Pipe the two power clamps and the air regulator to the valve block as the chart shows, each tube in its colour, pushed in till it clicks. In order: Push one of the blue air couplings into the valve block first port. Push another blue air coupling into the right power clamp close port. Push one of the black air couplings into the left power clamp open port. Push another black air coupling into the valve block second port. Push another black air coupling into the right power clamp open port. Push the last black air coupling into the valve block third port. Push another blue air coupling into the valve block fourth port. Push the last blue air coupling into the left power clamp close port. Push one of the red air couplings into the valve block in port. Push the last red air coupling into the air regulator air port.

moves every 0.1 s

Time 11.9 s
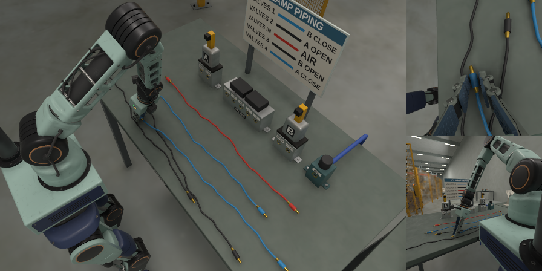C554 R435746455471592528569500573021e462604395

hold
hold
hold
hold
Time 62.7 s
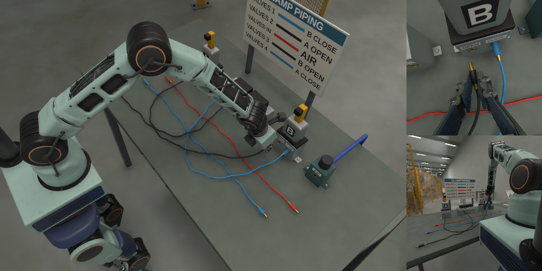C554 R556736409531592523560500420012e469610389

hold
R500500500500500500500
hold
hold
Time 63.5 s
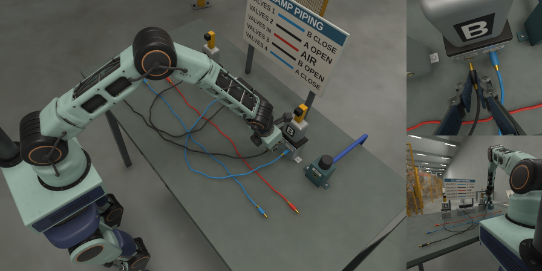C554 R560736409531592523560500420012e472614390

R507500505
R506499505
R506499505500500499500
R506499505501500499500
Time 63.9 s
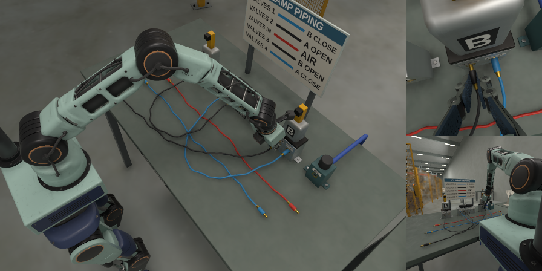C554 R563736411531592523560500420012e472616392

R506499504
hold
hold
hold
R503499502
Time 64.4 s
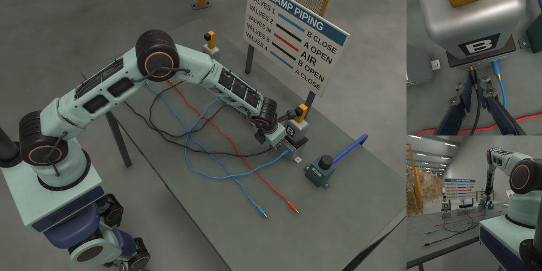C554 R564736412531592523560500420012e473617392

R505499504
R508499506501500498500
R511498508502500497500
R513498510502500496500
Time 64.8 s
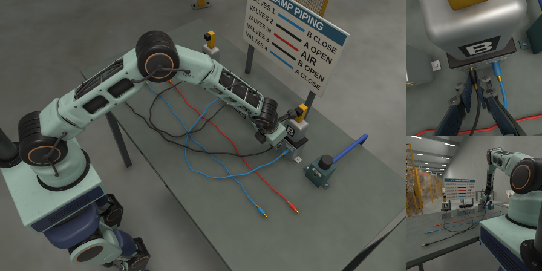C554 R564736412531592524560501420012e473618392

R515497511502500496500
R513498510
R512498509
R508499506501500498500
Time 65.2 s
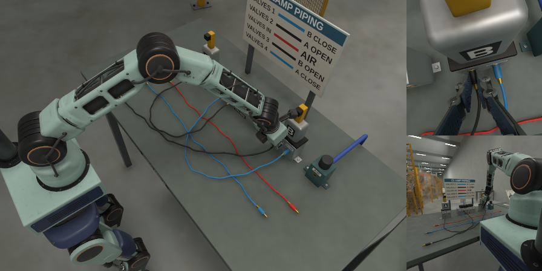C554 R565736413531592524560501420012e474619392

R504499503500500499500
R501500501499500499500
R499501500499500500500
hold
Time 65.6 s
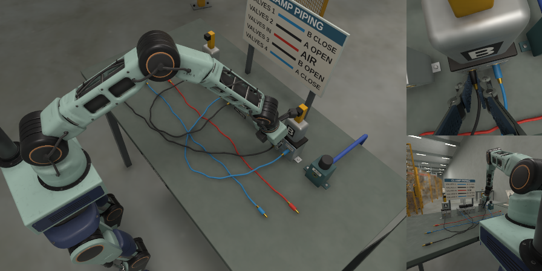C554 R565736413531592523560500420012e473618393

hold
R499501500500500501517
hold
hold
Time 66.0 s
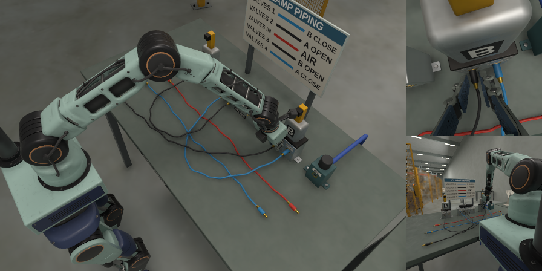C554 R565736413530592523560500420028e473618393

hold
R499498499
R494485495
R487470493
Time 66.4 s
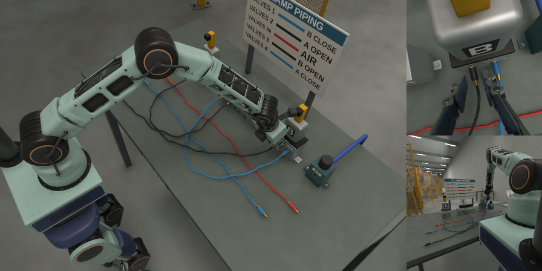C554 R563732411531592523560500420029e472616392

R475464496500496500500
R463469503500492500500
R455482511500489500500
R451494519500486500500e478476496
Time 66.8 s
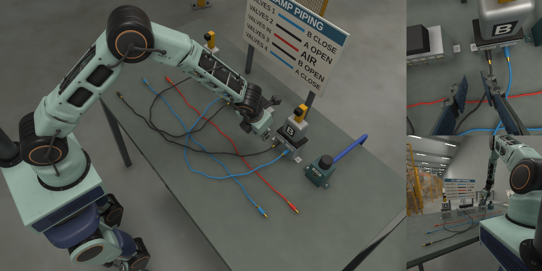C554 R546721414528592527569499428029e461600389

R450500524500485501500
R451502525500485501500
R450503524500485501500
R450503523500485501500
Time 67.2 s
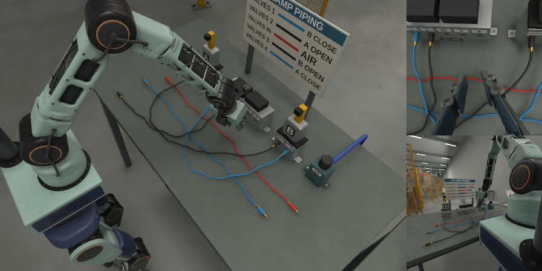C554 R524721425522592532584499445029e453592387

R452502523500485501500
R452502524501485500500
R451502524501485500500
R452502522500485501500
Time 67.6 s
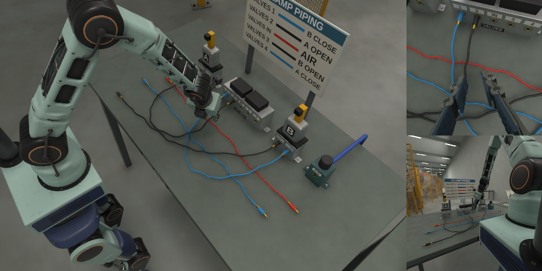C554 R503722435514592537594499466029e447588385

R451503524500485501500
R450503524500485501500
R451502523500485501500e490496505
R451502523501485501500e491497506
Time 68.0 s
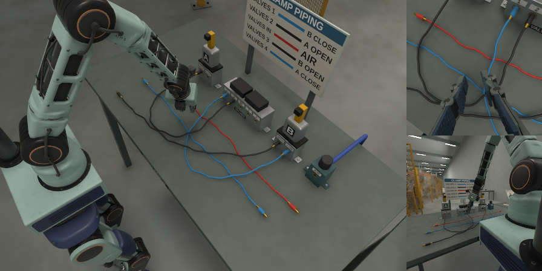C554 R481723446505592539599500488029e443585386

R451502524501485501500e493497507
R452502523500485500500
R450502523500485500500
R450502524501485501500
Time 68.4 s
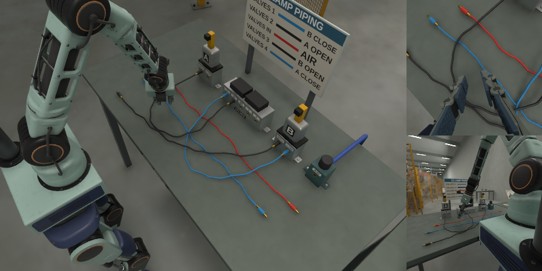C554 R459724457496592539599499511029e439584390

R451502523501485501500
R452502523500485501500
R450502524500485501500
R451502523501486500500
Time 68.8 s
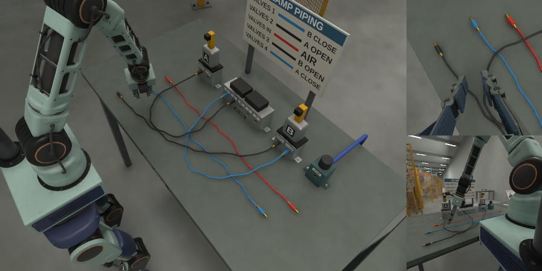C554 R438725467487592538594500533029e436585397

R453503523501486500500
R452506524500485501500
R458516525500486501500
R464526524501488501500
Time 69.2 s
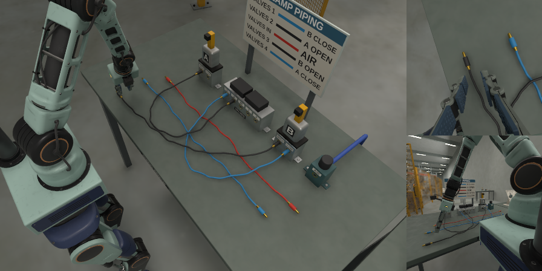C554 R418730478479592534585500552029e433589408

R476529520501493501500
R486527515501497500500
R494516508
hold
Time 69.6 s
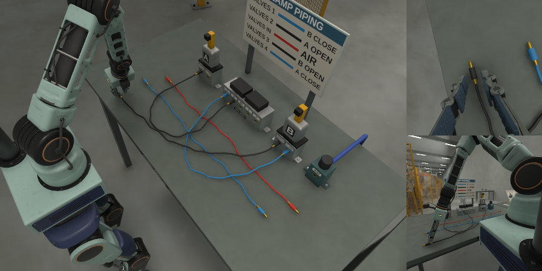C554 R412740483477591534582500557029e437598418

hold
R501499500
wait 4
R501500500
hold
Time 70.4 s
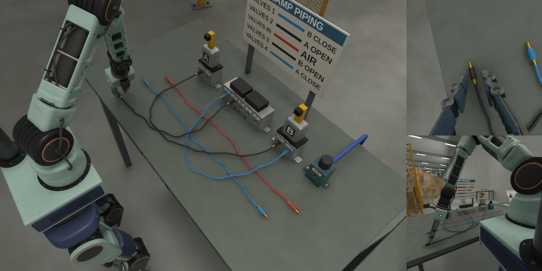C554 R413740483477591534583500556029e438598418

hold
hold
R497508502500498500500
R495515504500496500500
R495515505
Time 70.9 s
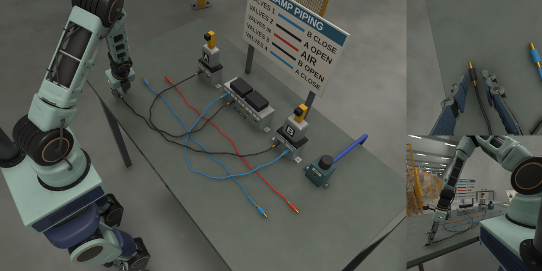C554 R412743484476591533581500559029e439601420

R497510503
R497507501
R499505501
hold
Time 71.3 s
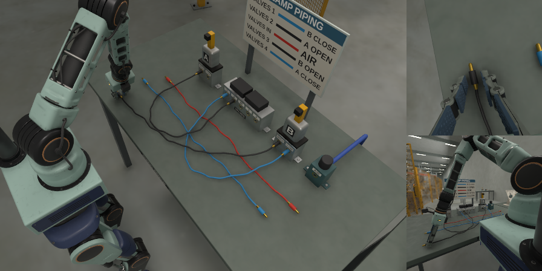C554 R411746485476591533581500559029e441604423

hold
R500502500500500500490
R500502500500500500490
R500502500500500500490
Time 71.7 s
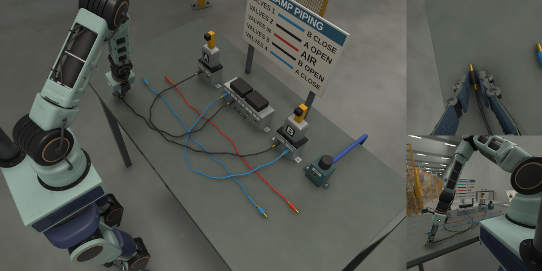C554 R411746485476591533581500559019e441605423

R501502500500500500479
hold
hold
R500501500
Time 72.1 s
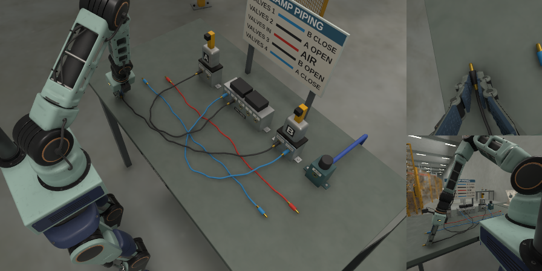C554 R411746485475591533580500559013e441605423

hold
hold
hold
R500485500500501500500
R501468499500503500500e475471486
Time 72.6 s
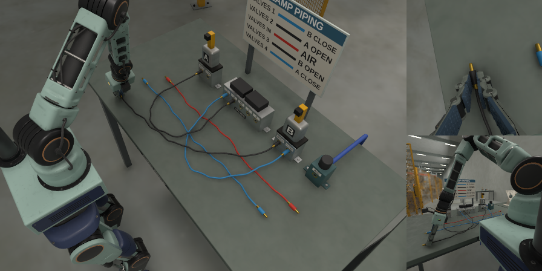C554 R411744485476591534581500559012e440603421

R506457497499508500500e465462478
R512455495499514500500e465462472
R525461490500517500500e474468469
R537472485500517500500
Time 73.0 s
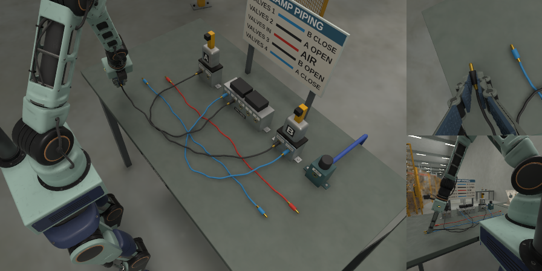C554 R417726483483591537590500543012e426587410

R545485483500517501500
R548495482500517501500
R550500480499518500500
R549500480499518499500
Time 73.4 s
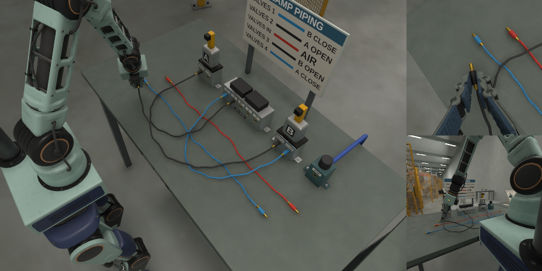C554 R437722474492591541598501518012e429583401

R549500481500518499500
R549500481500517500500
R549500480499517500500
R549500480499518499500
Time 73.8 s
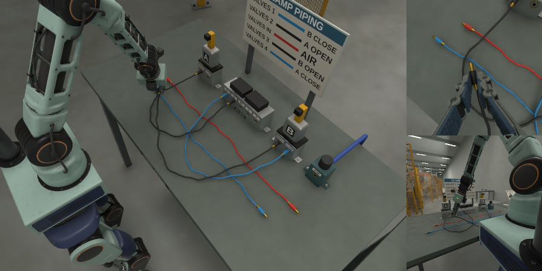C554 R459721465503591541600501491012e433583396

R549499481500518499500
R549500480500517500500
R549500480500517500500e504503503
R548500481500518499500e503504506
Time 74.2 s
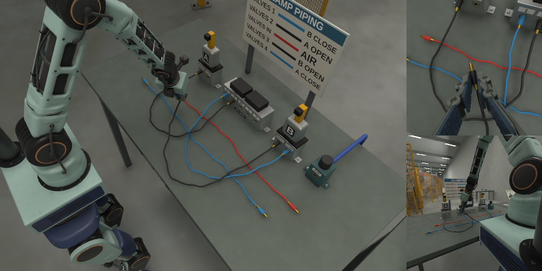C554 R481721457513591539594501465012e436584395

R549499481499518499500e505505506
R549499480499518499500e506506507
R549499480500518499500e507507509
R548501481500517499500
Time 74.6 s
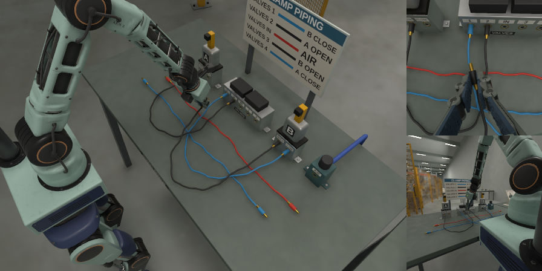C554 R502721448524591533581500441012e439587398

R549503482500518499500
R547508484500517500500
R540520491500514500500
R532530499500511499500
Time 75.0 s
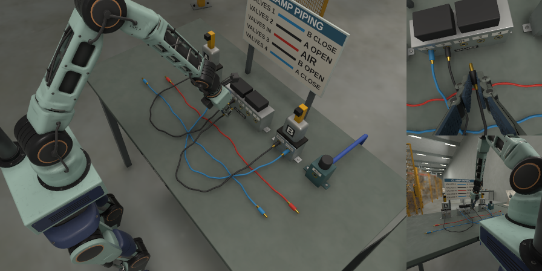C554 R522725441530592527564501423012e446595404

R525530507499507498500
R518524511
R509513508500500499500
hold
